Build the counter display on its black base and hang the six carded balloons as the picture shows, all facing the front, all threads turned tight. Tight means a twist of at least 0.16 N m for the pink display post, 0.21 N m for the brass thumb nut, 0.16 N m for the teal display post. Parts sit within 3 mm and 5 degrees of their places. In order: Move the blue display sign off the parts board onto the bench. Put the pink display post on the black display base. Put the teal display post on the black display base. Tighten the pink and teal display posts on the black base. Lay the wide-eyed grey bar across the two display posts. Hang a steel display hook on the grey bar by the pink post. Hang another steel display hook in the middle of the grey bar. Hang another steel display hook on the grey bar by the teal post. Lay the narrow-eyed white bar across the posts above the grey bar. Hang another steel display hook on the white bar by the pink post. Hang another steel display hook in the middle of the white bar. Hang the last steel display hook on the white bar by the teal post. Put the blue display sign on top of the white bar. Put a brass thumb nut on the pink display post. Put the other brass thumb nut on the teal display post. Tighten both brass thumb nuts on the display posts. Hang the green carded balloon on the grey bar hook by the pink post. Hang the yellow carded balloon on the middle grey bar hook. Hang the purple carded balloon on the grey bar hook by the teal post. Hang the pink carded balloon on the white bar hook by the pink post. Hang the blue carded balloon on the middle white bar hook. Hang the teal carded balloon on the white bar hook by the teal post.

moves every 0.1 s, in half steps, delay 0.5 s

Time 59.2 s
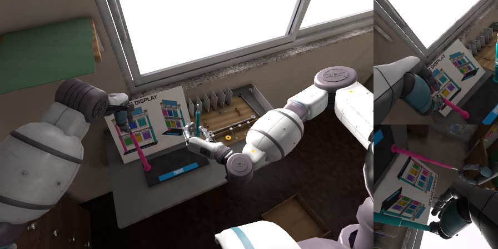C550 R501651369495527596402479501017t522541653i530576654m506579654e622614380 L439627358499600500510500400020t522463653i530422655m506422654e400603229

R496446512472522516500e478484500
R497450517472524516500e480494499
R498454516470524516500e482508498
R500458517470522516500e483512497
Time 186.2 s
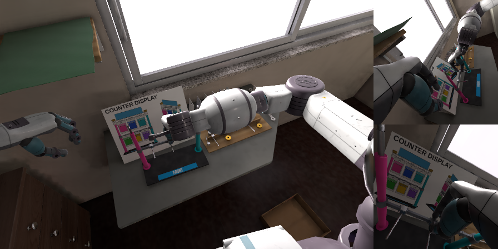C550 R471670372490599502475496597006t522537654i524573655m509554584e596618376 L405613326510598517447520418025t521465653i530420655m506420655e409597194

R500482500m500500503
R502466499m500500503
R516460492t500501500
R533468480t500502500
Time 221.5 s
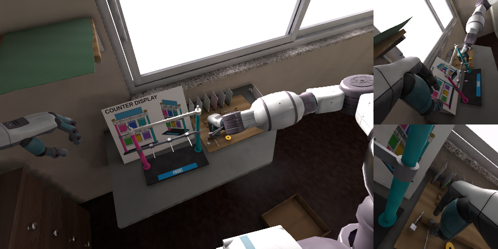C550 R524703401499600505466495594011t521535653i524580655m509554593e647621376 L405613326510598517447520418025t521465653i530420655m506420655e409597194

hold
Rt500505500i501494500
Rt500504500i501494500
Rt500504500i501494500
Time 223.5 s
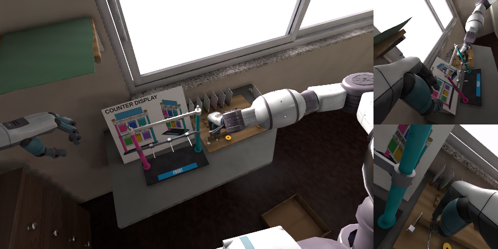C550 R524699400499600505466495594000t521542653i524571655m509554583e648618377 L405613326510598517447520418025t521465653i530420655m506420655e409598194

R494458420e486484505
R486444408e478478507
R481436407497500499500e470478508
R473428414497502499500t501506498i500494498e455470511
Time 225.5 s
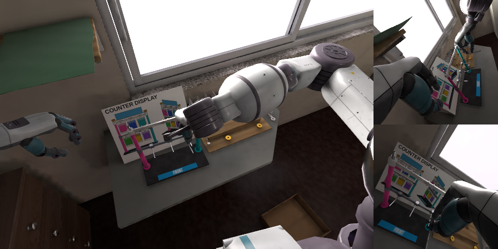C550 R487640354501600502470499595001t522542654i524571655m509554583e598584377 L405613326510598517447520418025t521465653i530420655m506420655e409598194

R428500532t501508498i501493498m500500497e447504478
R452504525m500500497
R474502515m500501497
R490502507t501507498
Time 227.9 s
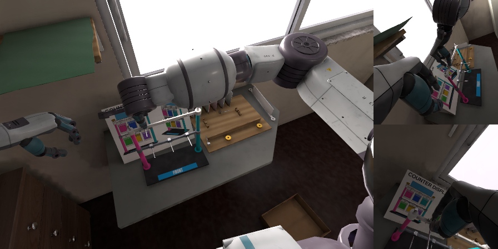C550 R451633364499600502473498596000t522542653i524571656m509555585e572577367 L405613326510598517447520418025t521465653i530420655m506420655e409598194

hold
R500504500
hold
hold
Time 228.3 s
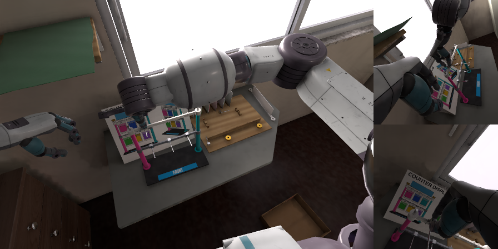C550 R451634364499600502473498596000t522542653i524570656m509555585e572578367 L405613326510598517447520418025t521465653i530420655m506420655e409598194

R500504500502502503500
R501508497504504507500
R501512497
R500510500t501504499i501497499
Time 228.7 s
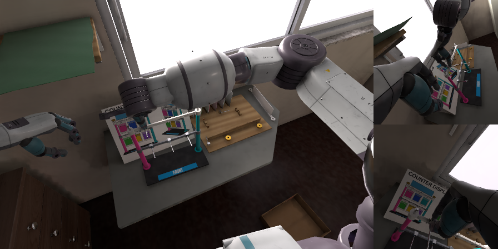C550 R451635364499600502473498596001t522542653i524570656m509555585e572578367 L405613326510598517447520418025t521465653i530420655m506420655e409598194

R500508500t500501500i500499500
Rt500499500i500501500
hold
R500502500t500499500i500501500
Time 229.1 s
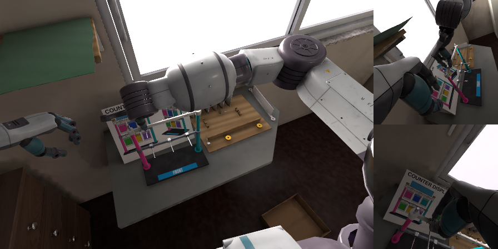C550 R451636364496600504475496597001t521542653i524570656m509555585e572579368 L405613326510598517447520418025t521465653i530420655m506420655e409598194

Rt500499500i500501500
Rt500496500i499503500
Rt500492500i499507499m500500502
Rt500490500i499509499m500500505
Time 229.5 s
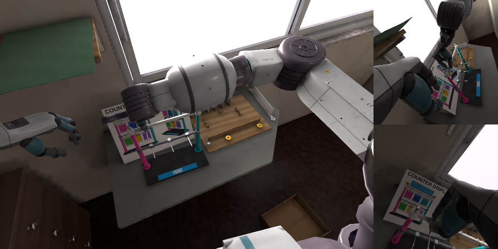C550 R451637364496600504475496597002t521541653i524571656m509555585e572579368 L405613326510598517447520418025t521465653i530420655m506420655e409598194

Rt500493500i499507499m500501504
Rt500495500m500500503
Ri500501500m500500503
R500498500
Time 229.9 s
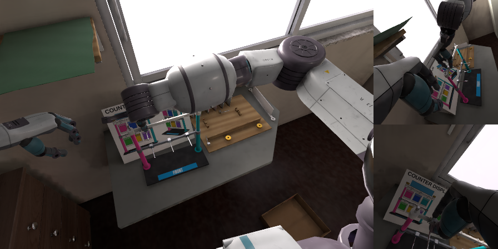C550 R451637364497600503475496597007t521537653i524574656m509555585e572579368 L405613326510598517447520418025t521465653i530420655m506420655e409598194

R500482500t500499500m500500502e501484497
R501466502502498499500t500501500i500499500m500500502e506476498
R512458514502494499500t500503500e519476504
R526466531502488499500t500504500e542484515
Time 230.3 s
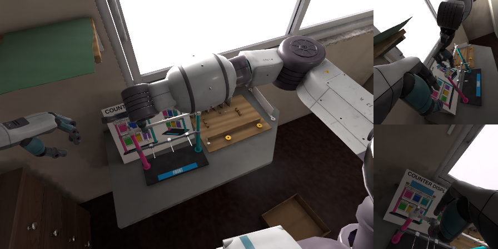C550 R451637364497600503475496597017t521530653i523581655m509555590e572579368 L405613326510598517447520418025t521465653i530420655m506420655e409598194

R548478557503478498500t500504500e575490529
R568490575503470498500t500503500e600496537
R581500581505466497500t500502500e619508540
R586504574505464497500e623514535
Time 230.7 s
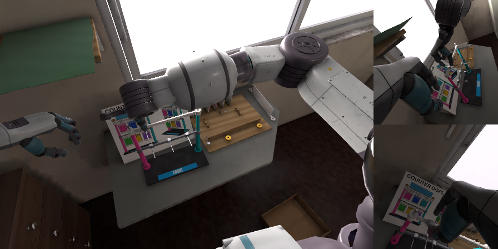C550 R452632365497600504473495596017t521531653i523580655m509554593e574576368 L405613326510598517447520418025t521465653i530420655m506420655e409597194

R588516566505462497500t500501500e627520530
R587520562506462498500e629522524
R589528556506462498500e625528517
R589534553506462498500e623534511
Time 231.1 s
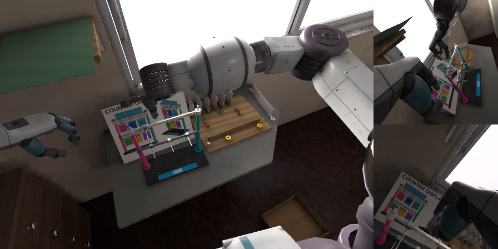C550 R464628378498600507455493589012t521535653i523580655m509555593e592575374 L405613326510598517447520418025t521465653i530420655m506420655e409597194

R590544551504462499500e622540505
R590550548504462499500
R586554546504462499500
R584564542504462499500e603546488
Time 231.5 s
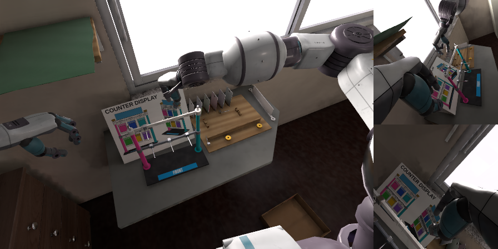C550 R481632391498599512433490573012t522535653i523580655m509555593e617579379 L405613326510598518447520418025t521465653i530420655m506420655e409598194

R579568546506464501500e594544485
R577570547506464501500e583542483
R572578550506464501500e573544482
R567576553506466501500e563542482
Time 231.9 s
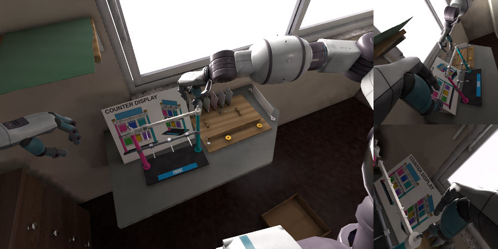C550 R499642401495599515415488552012t522535653i523580655m509555593e641588379 L405613326510598517447520418025t521465653i530420655m506420655e409598194

R563582554504468502500e543548485
R557580556504468502500
R553582561505468504500
R550584563505470504500
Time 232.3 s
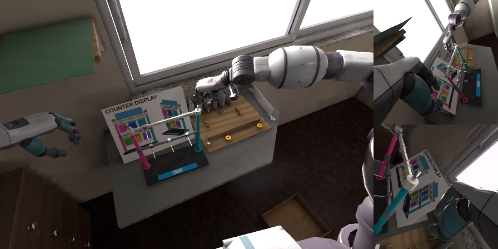C550 R515656411491598518405486527012t522535653i523580655m509555593e658596376 L405613326510598517447520418025t521465653i530420655m506420655e409598194

R546582568504470502500
R540582570504470502500
R534582571504472502500e466580496
R531578571507476503500e458564502
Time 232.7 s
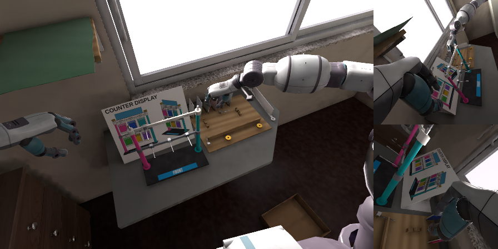C550 R527672423485597519401483505012t522535653i523580655m509555593e666608373 L405613326510598517447520418025t521465653i530420655m506420655e409597194

R521562560506480501500
R516546545503486501500
R509526528503492501500
R505514514503496501500
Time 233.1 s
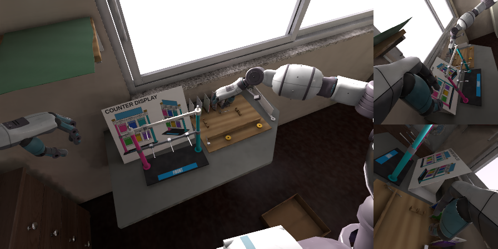C550 R535689437478596517403481484012t522535653i523580655m509555593e663626371 L405613326510598517447520418025t521465653i530420655m506420655e409597194

R502504506502498499500
hold
hold
hold
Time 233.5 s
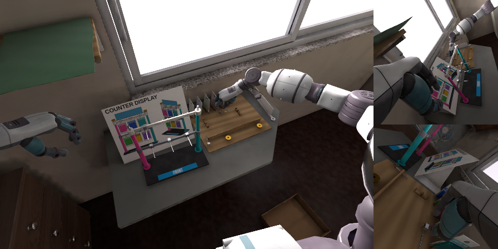C550 R538699447475595516406480473012t522535653i523580655m509555593e655634371 L405613326510598517447520418025t521465653i530420655m506420655e409598194

R499516498
R498530497501500502500
R498538497
R498530501
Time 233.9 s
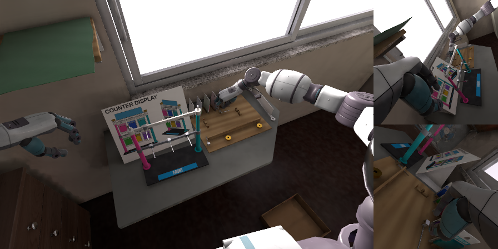C550 R538700448475595517406480472012t522535653i523580655m509555593e654634371 L405613326510598517447520418025t521465653i530420655m506420655e409598194

R498516501
hold
hold
Rt500500501i500498500
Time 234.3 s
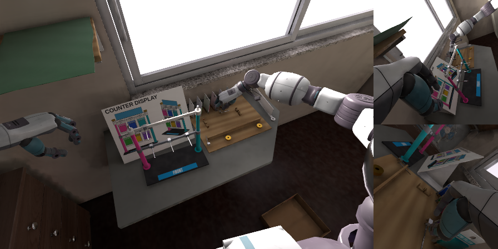C550 R538705447474595517406480472012t522535653i523580655m509555593e653638371 L405613326510598517447520418025t521465653i530420655m506420655e409598194

Rt500504500i500495500
hold
Rt500505500i501495500
Rt500504500i501495500
Rt500504500i501495500
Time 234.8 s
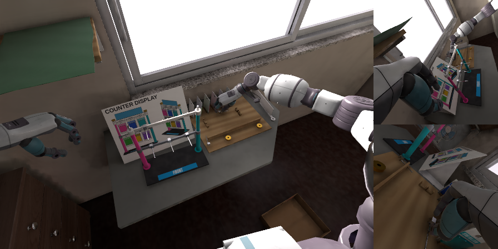C550 R538706447475595517406480472011t521536653i523580655m509555593e653638370 L405613326510598517447520418025t521465653i530420655m506420655e409598194

Rt500504500i501495500
Rt500502500i499500500
Rt500503499i500496499m500500499
Rt500506498i501493497m500499496
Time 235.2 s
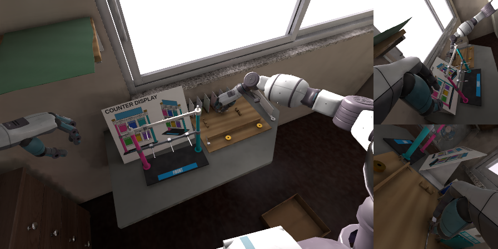C550 R538706447475595517406480472004t522540653i524575655m509555593e653638370 L405613326510598517447520418025t521465653i530420655m506420655e409598194

R500504500
R500492500t500507498i501492498m500500496
R500480500m500500496e503484505
R499470503m500500496
R501470502t501506499i501494498m500500496
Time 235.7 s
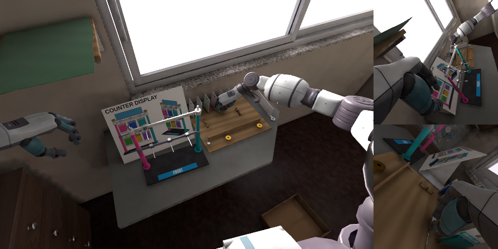C550 R538706447475595517406480472001t522542653i524572655m509555592e653638370 L405613326510598517447520418025t521465653i530420655m506420655e409598194

R501484497t501504499i501496499m500500496
R500492500m500501498
Rm500501500
Rm500500502
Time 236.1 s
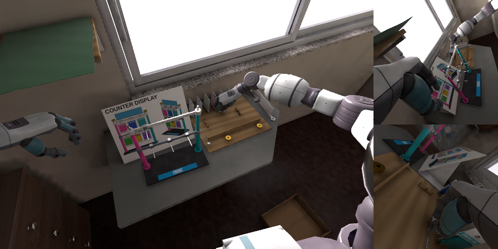C550 R538704447475595517406480472000t521543653i524571655m509554587e654636371 L405613326510598517447520418025t521465653i530420655m506420655e409597194

R498498497
R497482488500506500500
R492460477501514497500
R486430461502524496500e553434503
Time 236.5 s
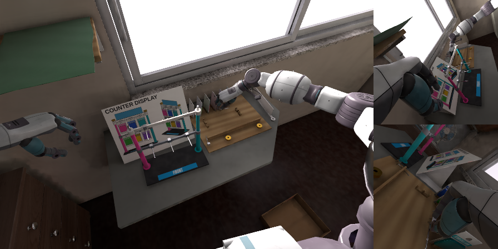C550 R538700447474595517406480472000t521542653i525571655m509555583e654635371 L405613326510598517447520418025t521465653i530420655m506420655e409597194

R481410447501532497500
R476404444501536497500
R471406447501534497500t501506499i501494498m500500499
R466410450499534496500t501507499i501493498m500501498e510394508
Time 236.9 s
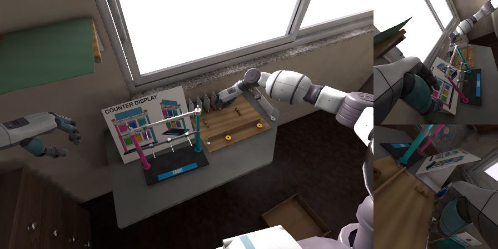C550 R537698446475595518405480474000t521542653i525571655m509554585e658633371 L405613326510598517447520418025t521465653i530420655m506420655e409597194

R463414453498534497500t501508498m500501497e497424507
R456412453498536497500m500501497e486450507
R450412451498536497500
R444410453499538496500t501507498m500500498
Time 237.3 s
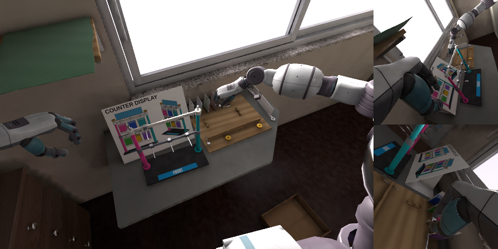C550 R534681436483596524402483496000t521542653i525571655m509554585e667613372 L405613326510598517447520418025t521465653i530420655m506420655e409598194

R437414453499538496500
R428418454499538496500e420446520
R424422455498538494500e407440519
R421428454498538494500e393440517
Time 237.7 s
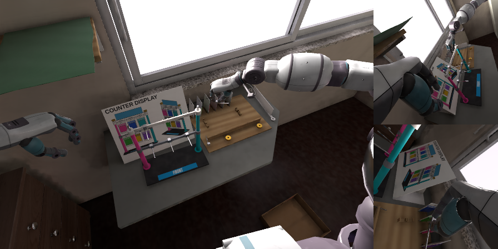C550 R526663426492596526403486520000t522543653i525571655m509556582e664600374 L405613326510598517447520418025t521465653i530420655m506420655e409597194

R417436455497538495500e381448513
R413440453497538495500e372450507
R409448451497538495500e365452500
R409458443498538494500e362452492
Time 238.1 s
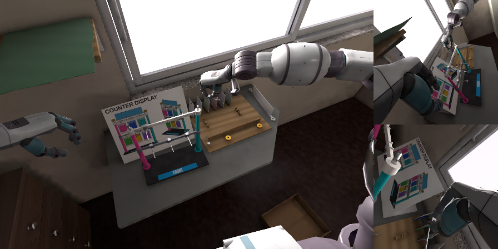C550 R514646417501596526412489545000t522543653i525571655m509555580e649590378 L405613326510598517447520418025t521465653i530420655m506420655e409597194

R409470436497538495500e361460483
R412478427497538495500e363468476
R421492418497538495500e366474470
R436504408498536497500e382468464
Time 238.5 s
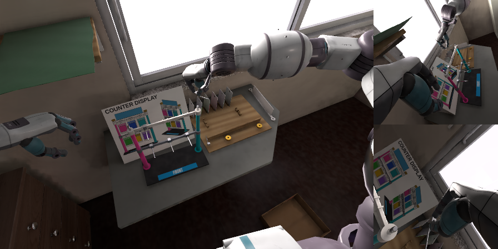C550 R498633407511597522427493568000t522543653i525571655m509555580e625579379 L405613326510598517447520418025t521465653i530420655m506420655e409598194

R451514403498532497500e399476465
R470520412498526497500e421492472
R483516432498520497500e445498479
R493514457499512498500
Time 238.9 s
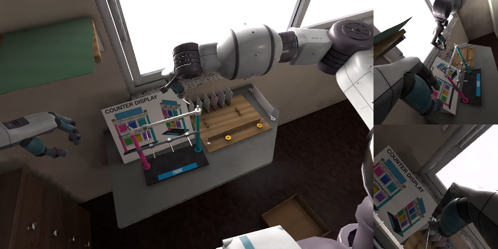C550 R480627393518597516447496585000t522543653i525571655m509555580e597573375 L405613326510598517447520418025t521465653i530420655m506420655e409597194

R497510478499506498500t502506499
R499502491t502505499
Rt501504499i500496499m500500502
Rm500499503
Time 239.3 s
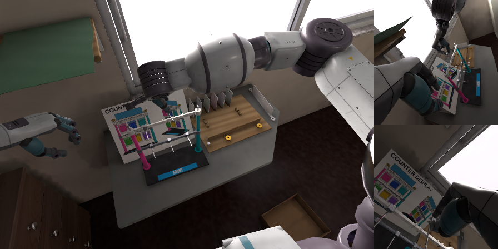C550 R471630375523597510467498594000t522543653i525571655m509555580e581570369 L405613326510598517447520418025t521465653i530420655m506420655e409597194

Rm500499504
hold
R500502500497500499500
R501504502496498501500
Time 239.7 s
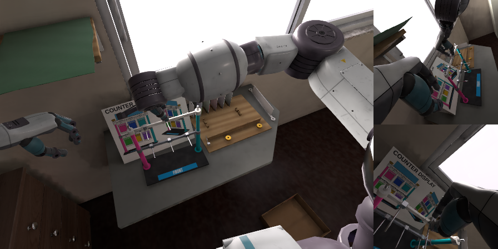C550 R471631370524597509471499596000t522542654i525571655m509555580e579570368 L405613326510598517447520418025t521465653i530420655m506420655e409598194

R499504503494496499500
R499502503494496499500
R498502501494498499500
hold
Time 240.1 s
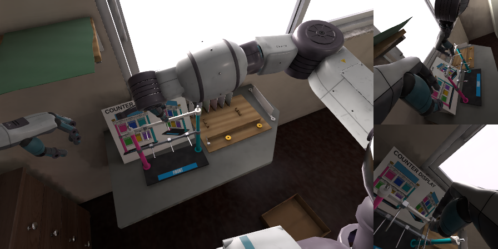C550 R471631370524597508471499596000t522542654i524571656m509554584e579570368 L405613326510598517447520418025t521465653i530420655m506420655e409598194

R500504500
R500506500
R499506503
R499504506
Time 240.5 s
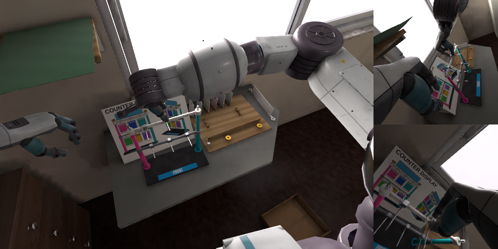C550 R471632370524597505469503595000t522542654i524571656m509554584e579572369 L405613326510598517447520418025t521465653i530420655m506420655e409598194

R497502507
hold
R499502503
hold
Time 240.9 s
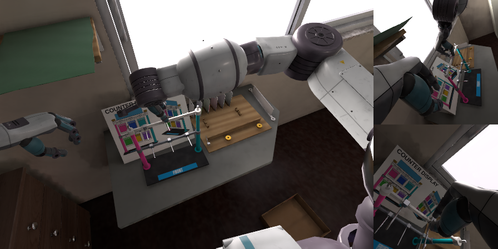C550 R470633370524597504469504595000t522542654i524571656m509554584e579572369 L405613326510598517447520418025t521465653i530420655m506420655e409598194

R500506500
R499508498
R499508498
hold
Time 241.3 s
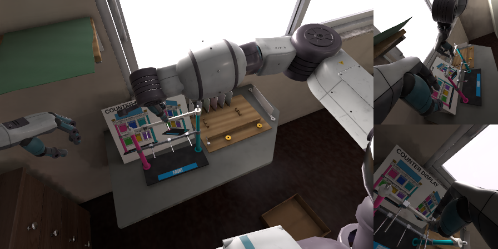C550 R470633371524597504469504595000t522542654i524571656m509554584e579573369 L405613326510598517447520418025t521465653i530420655m506420655e409598194

hold
R502506499504498507500
R503510498509496510500
R503512498
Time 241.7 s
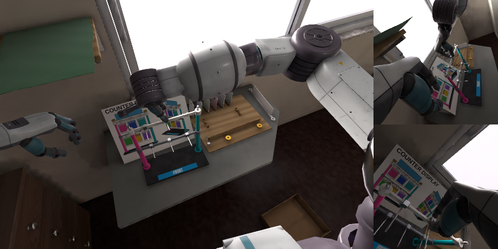C550 R470634371524597504469504595000t522542654i524571656m509554584e579573369 L405613326510598517447520418025t521465653i530420655m506420655e409598194

R502510499t500503499i501496499m500500501
Rt500501500i500499500
Rt500499500i500501500m500500499
Rm500500499
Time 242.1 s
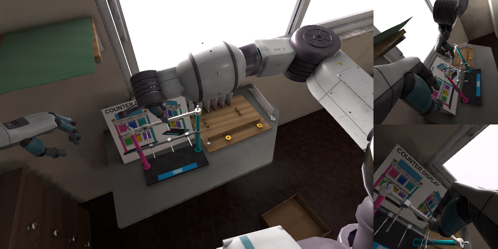C550 R470635371522597506468501595000t522542654i524571656m509554584e581574370 L405613326510598517447520418025t521465653i530420655m506420655e409598194

Rt501499500i500501500
Rt501499500i500501500
Rt500496500i499503500
Rt500493500i499507500m500500503
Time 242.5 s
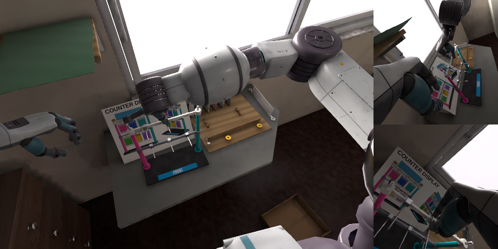C550 R470637371520598509467498594001t522542654i524572656m509554585e581575370 L405613326510598517447520418025t521465653i530420655m506420655e409598194

Rt499491499i499508499m500500506
Rt499494499m500500506
Rt500498500i500502500m500499504
Rt500501500m500500503
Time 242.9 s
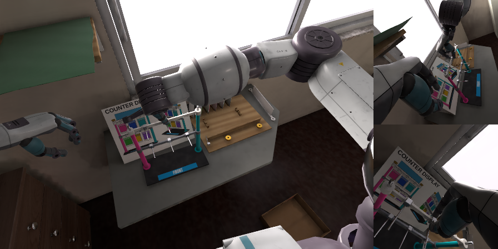C550 R470637371520598509467498594003t522541654i524573656m509554584e581575371 L405613326510598517447520418025t521465653i530420655m506420655e409598194

R500498500
R500482500e503486498
R503466501t500499500i500501499m499500501e511476498
R517458493499496503500t500500501e529474504
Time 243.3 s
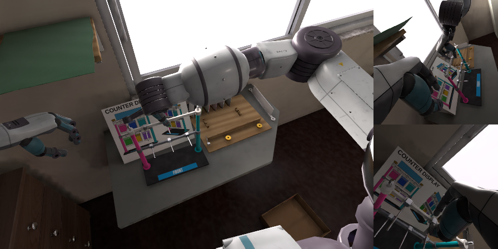C550 R470637371520598509467498594014t521533653i523580655m509554589e581575371 L405613326510598517447520418025t521465653i530420655m506420655e409598194

R538466484499490506500t500501501
R570478475496480508500t500502500
R596492471492472510500
R610502474490468514500e652522535
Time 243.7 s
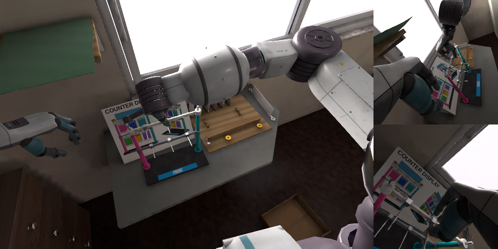C550 R470635371520598509467498594014t522534653i523580655m509554592e582572370 L405613326510598517447520418025t521465653i530420655m506420655e409598194

R612512480490466514500e659532528
R608522488489466512500e663548520
R601532499486466512500e660556508
R594546511485466510500
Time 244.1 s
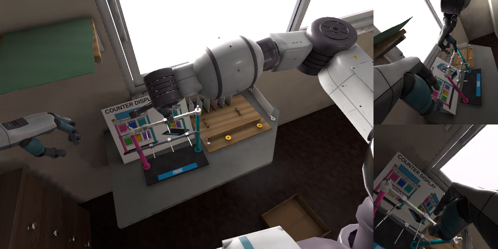C550 R480629367515598509458498591013t522535654i523581654m508554593e599571375 L405613326510598517447520418025t521465653i530420655m506420655e409597194

R588550520485464510500
R581566527484464508500
R570572535484464508500
R558580540484464508500e605570470
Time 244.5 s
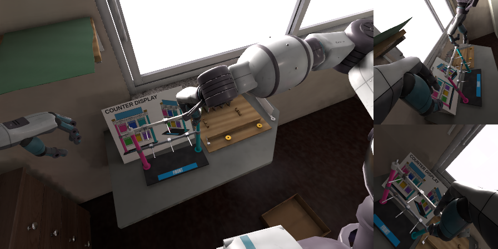C550 R502632364503600506438498578012t522535653i523581654m508554593e631580379 L405613326510598517447520418025t521465653i530420655m506420655e409598194

R547586545481464508500e582564471
R536592550483466507500e555564477
R526598553483466507500e526568485
R515604550482466505500e504570492
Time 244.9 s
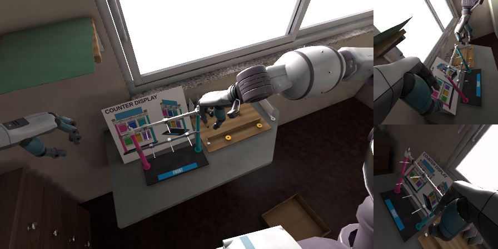C550 R519642367497600496420500560012t522535653i523581654m508554593e659595375 L405613326510598517447520418025t521465653i530420655m506420655e409597194

R502602549483464504500e480572499
R489604544483464504500e454574507
R476604540484466501500
R465602533483466500500
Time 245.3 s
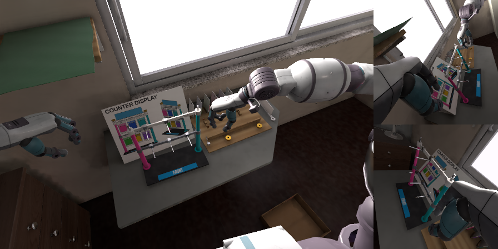C550 R527660376495599484408501538012t522535653i523581654m508554593e671608371 L405613326510598517447520418025t521465653i530420655m506420655e409598194

R456594527486466500500
R456576517488472501500
R463554510492480498500e425532507
R478530503496488498500
